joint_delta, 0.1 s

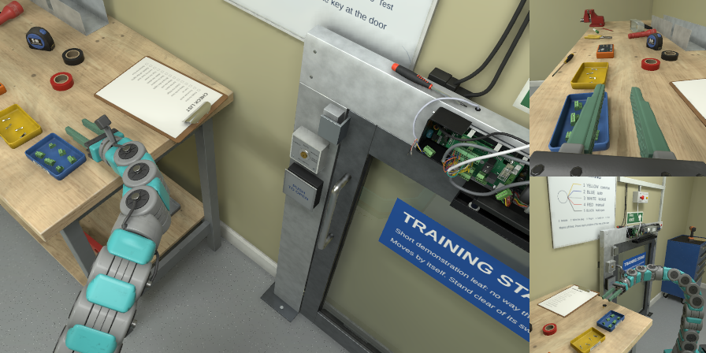R joints 17 0 10 23 -124 -20 -76, 587 30 997, 70 68 -20, 67 -73 -12, 34. Torso joints 205. Camera -245 -322 1838, 61 -8 -79, -9 -100 4

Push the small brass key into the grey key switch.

R528528490465472446504500
